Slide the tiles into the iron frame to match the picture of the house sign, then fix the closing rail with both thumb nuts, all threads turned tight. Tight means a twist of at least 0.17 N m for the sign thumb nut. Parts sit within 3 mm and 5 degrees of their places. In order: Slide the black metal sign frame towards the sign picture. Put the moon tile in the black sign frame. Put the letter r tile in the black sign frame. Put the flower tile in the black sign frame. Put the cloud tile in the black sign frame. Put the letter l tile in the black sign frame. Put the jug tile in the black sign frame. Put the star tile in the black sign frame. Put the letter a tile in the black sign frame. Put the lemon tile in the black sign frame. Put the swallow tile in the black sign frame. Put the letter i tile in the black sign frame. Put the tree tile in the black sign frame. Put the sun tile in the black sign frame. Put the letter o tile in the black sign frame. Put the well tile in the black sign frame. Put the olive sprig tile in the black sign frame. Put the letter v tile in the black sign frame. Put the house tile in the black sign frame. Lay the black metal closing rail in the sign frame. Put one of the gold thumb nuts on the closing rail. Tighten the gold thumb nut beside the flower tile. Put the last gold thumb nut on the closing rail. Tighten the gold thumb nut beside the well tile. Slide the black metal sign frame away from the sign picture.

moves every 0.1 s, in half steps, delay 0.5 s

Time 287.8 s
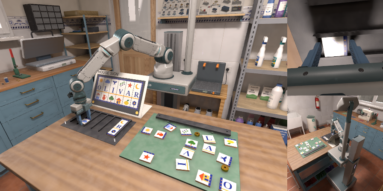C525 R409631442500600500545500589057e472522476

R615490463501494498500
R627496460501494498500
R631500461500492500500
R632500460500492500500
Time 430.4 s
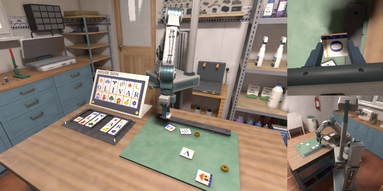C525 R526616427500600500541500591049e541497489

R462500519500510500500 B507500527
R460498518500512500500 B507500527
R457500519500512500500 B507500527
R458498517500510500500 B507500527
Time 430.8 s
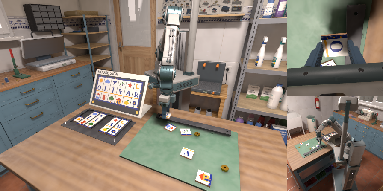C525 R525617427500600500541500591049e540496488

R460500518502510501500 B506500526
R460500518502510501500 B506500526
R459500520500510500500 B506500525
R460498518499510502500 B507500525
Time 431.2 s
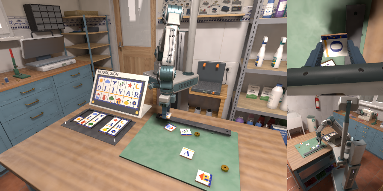C525 R525617427501600500541500591049e540495486

R460500518500510500500 B507500525
R463500517500510500500 B506500525
R463500517500510500500 B506500524
R463498517500510500500 B506500523
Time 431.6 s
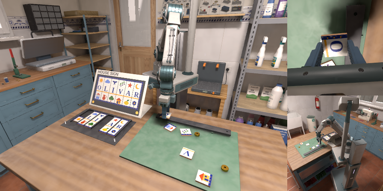C525 R525617427500600500541500591049e540494485

R463498517500510500500 B506500523
R461500516500510500500 B506500523
R464500518500510500500 B506500523
R465500516500508500500 B506500522
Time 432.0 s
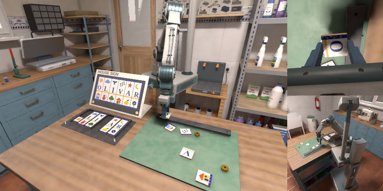C525 R525617427500600500541500591049e540493484

R466500514500508500500 B505500522
R466498514500508500500 B505500521
R468498515500508500500 B505500521
R468498515500508500500 B505500520
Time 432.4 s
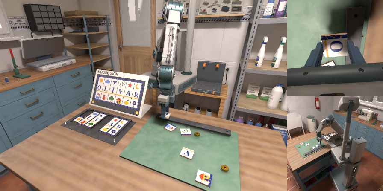C525 R524617428500600500542500591049e540491483

R468500515500510500500 B505500519
R468500515500510500500 B505500519
R469500513500508500500 B505500518
R471500512500506500500 B505500518
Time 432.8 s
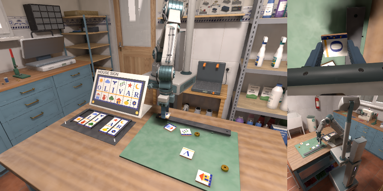C525 R524616427500600500541500591049e540490482

R471500512500506500500 B504500517
R471500512500508500500 B504500517
R473500513500508500500 B504500516
R474498511500506500500 B504500515
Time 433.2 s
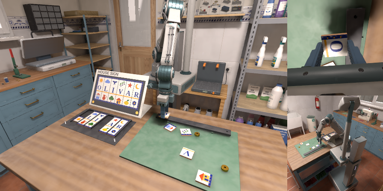C525 R524616428500600500542500591049e540490480

R474500511500506500500 B504500514
R476498510500506500500 B503500513
R478500510500506500500 B503500513
R479500509500506500500 B503500512
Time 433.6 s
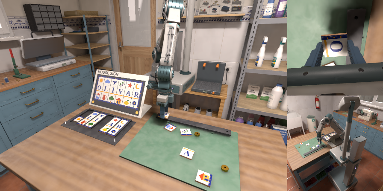C525 R523617428500600500543500590049e540489479

R481500509500506500500 B503500512
R482500508 B503500511
R482498508499504502500 B503500511
R482498508499504502500 B503500510
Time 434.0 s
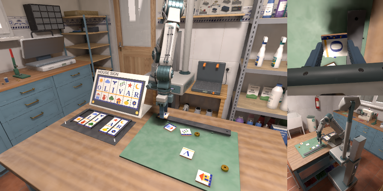C525 R523616428501600500543500590049e539488479

R482500506500504500500 B502500509
R484500506500504500500 B502500508
R484500506500504500500 B502500507
R486500507500504500500 B502500506
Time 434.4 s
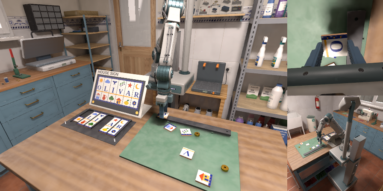C525 R522616428500600500543500590049e539488478

R487500505 B501500505
R490500504500502500500 B501500505
R490498502500502500500 B501500505
R492500503 B501500504
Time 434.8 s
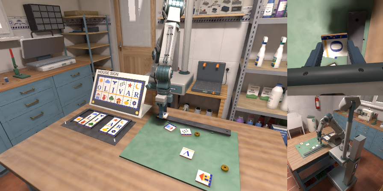C525 R521616428500600500543500590049e539487477

R493500501500502500500 B501500503
R495500502
R495498502500502500500
R495500502
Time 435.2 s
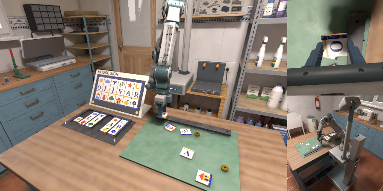C525 R521616428500600500544500590049e539487477

R495500502500502500500
hold
hold
hold
